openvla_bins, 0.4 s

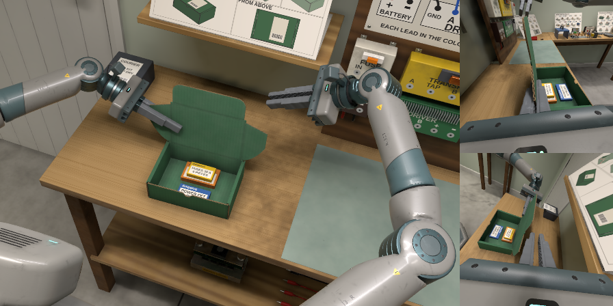R 103 -123 1176, -76 2 65, 29 -88 37, 10. L -136 -70 1306, 86 50 13, -28 66 -69, 2. Base. Camera 1869, 5 -63 -78

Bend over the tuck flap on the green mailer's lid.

99 123 132 128 128 128 20 126 132 124 154 134 124 0 128 128 128
